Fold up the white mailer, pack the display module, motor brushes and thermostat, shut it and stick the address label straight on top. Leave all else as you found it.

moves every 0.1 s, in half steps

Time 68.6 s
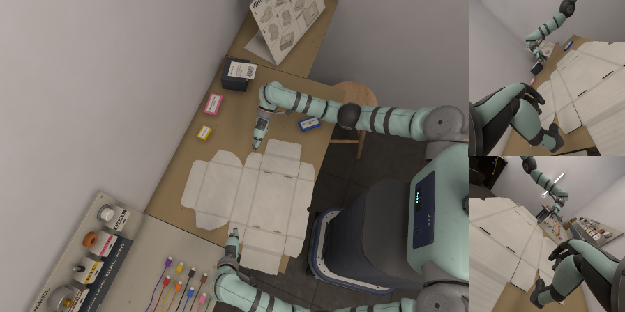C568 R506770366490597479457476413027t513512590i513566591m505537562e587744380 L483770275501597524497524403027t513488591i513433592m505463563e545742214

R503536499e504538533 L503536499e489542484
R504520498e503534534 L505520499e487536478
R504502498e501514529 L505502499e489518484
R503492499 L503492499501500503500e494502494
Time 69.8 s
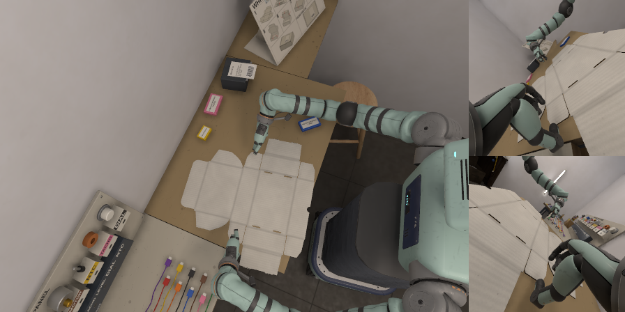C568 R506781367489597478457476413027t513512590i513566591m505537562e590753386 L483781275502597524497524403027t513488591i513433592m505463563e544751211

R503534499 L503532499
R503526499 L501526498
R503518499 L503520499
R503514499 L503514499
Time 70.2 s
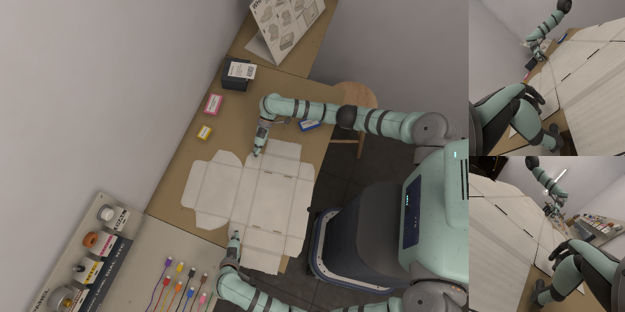C568 R506788367489597478457476413027t513512590i513566591m505537562e590755385 L483788275502597524496524403027t513488591i513433592m505463563e545753213

R503510499 L503510499
R504506498 L503506499
R511506497 L511504497
R519506495 L519506495
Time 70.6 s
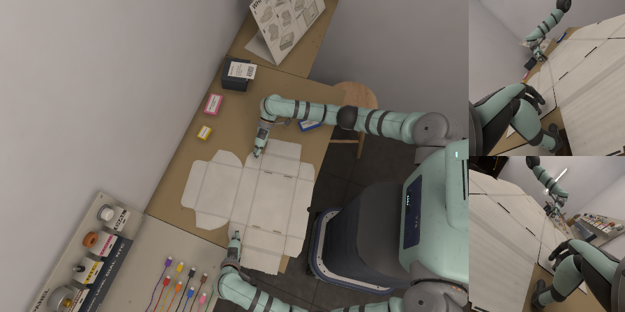C568 R507789366489597479457476413026t511513590i513566591m505537562e591755384 L484789275501597524496524403026t512487590i513433592m505463563e546753213

R526506492 L526504492
R528504491t503498501 L530504493t503502501
R530504493t504497501 L530504493t504503501
R528504491t505496501 L527504493t505503501
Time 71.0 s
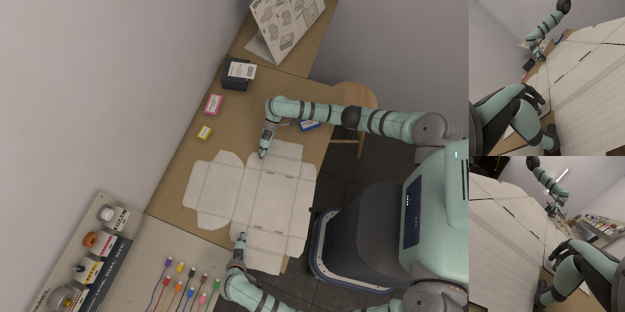C568 R511790365489597479457476413025t510514590i513566591m505537562e596758386 L488790274501597524496524403025t510486590i513433592m505463563e549756208

R519504495t506496501 L519504495t506504501
Rt506496501
Rt506496501 Lt506504501
hold
Rt506496500 Lt506504501
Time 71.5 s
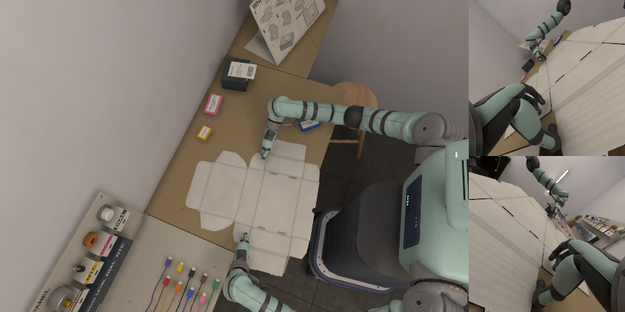C568 R514789365489597479457476413026t512513591i513566591m505537562e598759386 L491789273501597523496524403026t512487591i513433592m505463563e550757207

Rt506495500 Lt506504500
R501506498 L502504501
R486502496 L488502512t506504500
R469500493 L475500522t505504500
R465502488 L475502529
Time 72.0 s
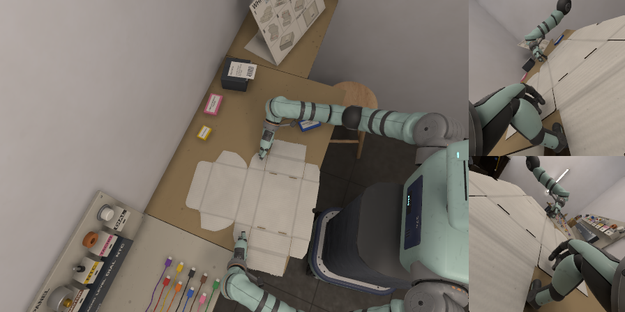C568 R511789364489597479457476413030t518509591i513566591m505537562e594758385 L488789275501597524496524403030t519491591i513433592m505463563e548755210

R470506484t499500500 L484504530
R480506479t498501500 L495504527t498500500
R489506475t497502500 L503504525t497499500
R495506481t496502499 L505504519t496498500
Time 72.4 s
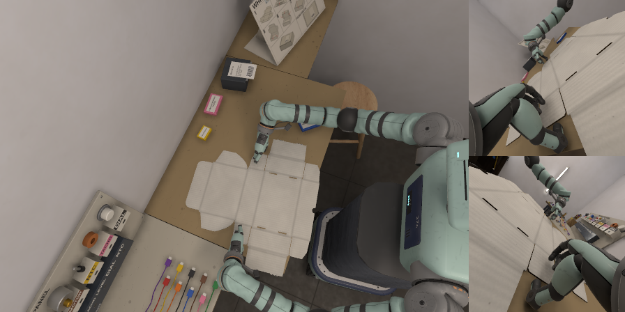C568 R506789360489597479457477413030t518509591i513566591m505537562e590756382 L486789281501597523497523403030t518491591i513433592m505463563e546754215

R497504489t495503499 L503502511t496497499
R500498493 L501496505t496497499
R500490496t497502499 L501488503t496498499
R500478496t498502499 L503478502t497498499
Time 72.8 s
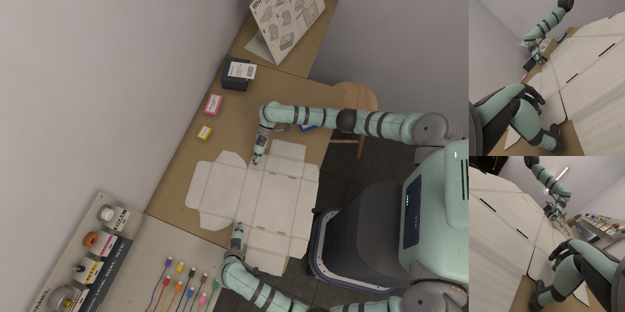C568 R506789359489597479457476413028t513511590i513566591m505537562e590757382 L486789282502597524497524403028t514489590i513433592m505463563e546754215

R502468492 L507470504
R501462487 L508462510
R500458481 L509458517t500498500
R495458474t501502500 L508458526
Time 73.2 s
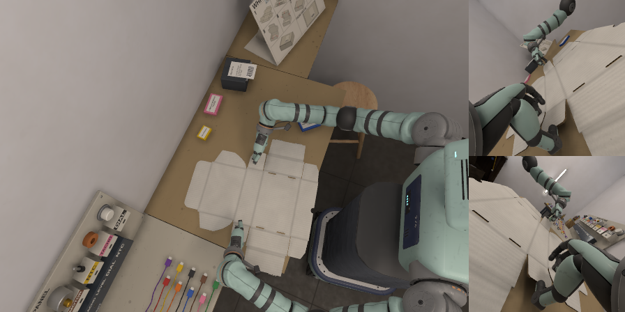C568 R505781357489597479457476413027t512512590i513566591m505537562e590755384 L487782284501597524496524403028t511489590i513433592m505463563e545752214

R495464474 L510462527t502498500
R500476496t502502500 L504474505
R506482520 L495482478
R511464532t501500500 L492466467t501500500
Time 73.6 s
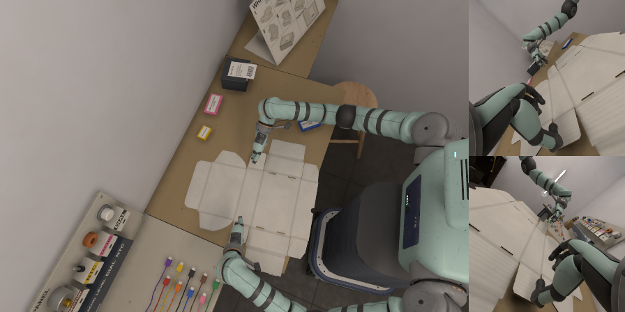C568 R505776357489597479457476413026t513513590i513566591m505537562e589753385 L487776285501597524497524403026t513487590i513433592m505463563e543750213

R513450529t500499500 L495452469t500501500
R509464517 L500464481
hold
L501496498
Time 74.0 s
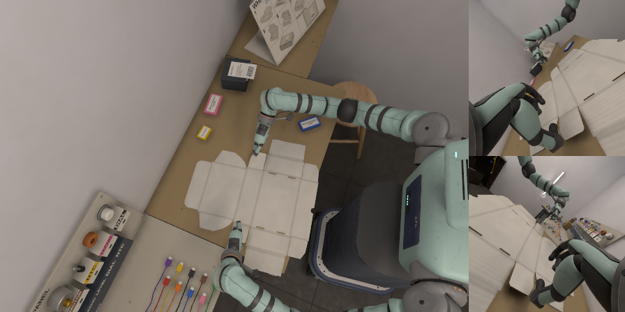C568 R507769361489597478457476413026t513513590i513566591m505537562e589750388 L486769280501597524496524403027t513488590i513433592m505463563e542747210

R501498498
hold
Lt501502503i500498504m500500503
Lt502507510i501491511m500499517
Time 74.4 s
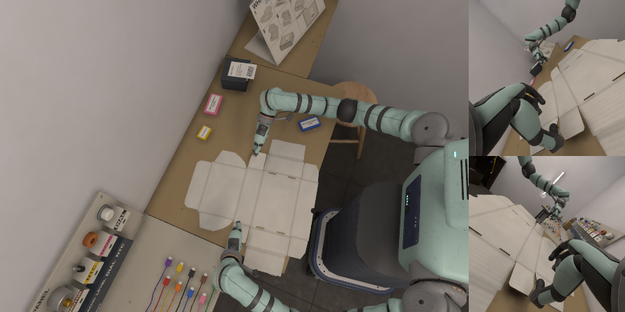C568 R506769361489597478457476413026t513512590i513566591m505537562e589750388 L486769280501597524496524403029t513489592i513432594m505463564e542747210

Lt500514513i502483512m499481535
Lt499519510i503484509m498454539
Lt499516504i504487502m499454526
Lt500509500m500466509
